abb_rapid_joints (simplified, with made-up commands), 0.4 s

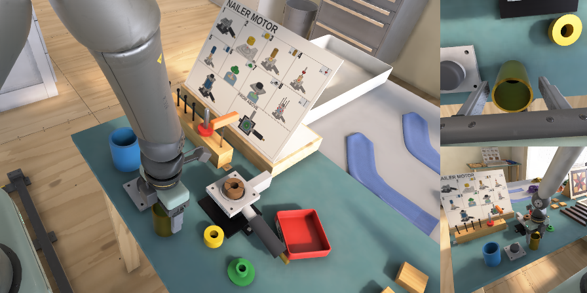R joints 23 31 24 137 -38 19 35, 383 -7 881, -1 0 -100, 0 -100 0, 76. Torso joints 574. Camera 200 -342 1474, 49 51 -71, 78 -62 9
MoveAbsJ [22.7,30.5,23.8,136.5,-38.4,19.4,34.8], v10, fine, tool0;
g_MoveTo 76.4;
Set_torso [574.5];

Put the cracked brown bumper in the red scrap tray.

MoveAbsJ [23.9,29.6,25.2,136.6,-37.3,20.4,33.9], v20, fine, tool0;
